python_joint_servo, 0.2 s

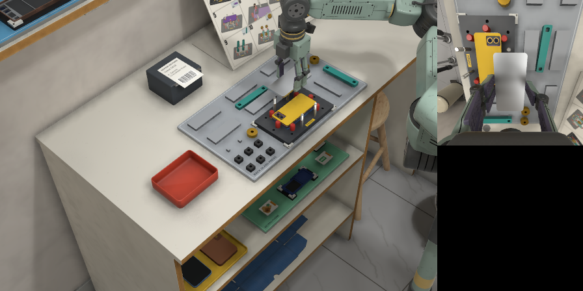R joints 63 107 -75 109 110 -98 -41, 672 -46 950, 1 -1 -100, 100 -1 1, 57. Torso joints 604. Base. Camera -127 984 2080, 50 -46 -73, -72 -69 -5
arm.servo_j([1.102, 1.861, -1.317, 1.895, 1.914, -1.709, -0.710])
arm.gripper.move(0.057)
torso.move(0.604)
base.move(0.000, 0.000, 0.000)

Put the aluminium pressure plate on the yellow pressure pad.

arm.servo_j([1.118, 1.865, -1.293, 2.025, 1.954, -1.682, -0.594])
arm.gripper.move(0.049)
